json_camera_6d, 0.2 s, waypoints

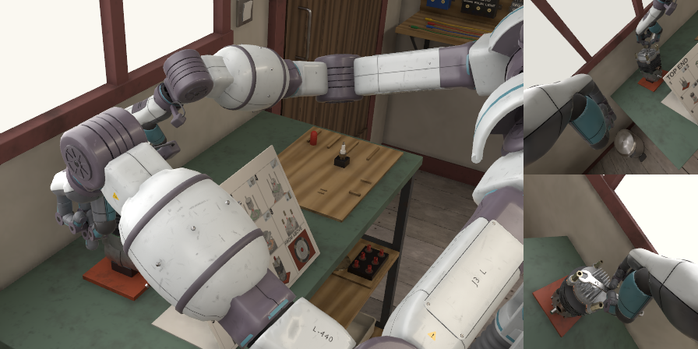R -272 -31 1511, -4 74 67, -99 -11 6, 0, tips 25 45 134, 27 69 136, 9 56 79. L -265 104 1054, -3 86 51, 67 40 -63, 0, tips 29 -55 100, 26 -61 154, 8 -55 93. Base. Camera 1038, 3 -86 -51
{"right": {"position": [-0.272, -0.031, 1.511], "rotation": [-0.118, 0.663, -0.740, -0.992, -0.106, 0.064], "gripper": 0.000, "thumb": [0.025, 0.045, 0.134], "index": [0.027, 0.069, 0.136], "middle": [0.009, 0.056, 0.079]}, "left": {"position": [-0.265, 0.104, 1.054], "rotation": [0.744, -0.320, 0.586, 0.667, 0.400, -0.629], "gripper": 0.000, "thumb": [0.029, -0.055, 0.100], "index": [0.026, -0.061, 0.154], "middle": [0.008, -0.055, 0.093]}, "base": [0.000, 0.000, 0.000]}

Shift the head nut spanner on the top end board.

{"right": {"position": [-0.273, -0.035, 1.515], "rotation": [-0.118, 0.661, -0.741, -0.992, -0.106, 0.064], "gripper": 0.000, "thumb": [0.026, 0.055, 0.129], "index": [0.029, 0.060, 0.131], "middle": [0.009, 0.056, 0.079]}, "left": {"position": [-0.265, 0.103, 1.054], "rotation": [0.744, -0.319, 0.587, 0.667, 0.399, -0.629], "gripper": 0.000, "thumb": [0.030, -0.055, 0.100], "index": [0.026, -0.060, 0.154], "middle": [0.008, -0.055, 0.093]}, "base": [0.000, 0.000, 0.000]}
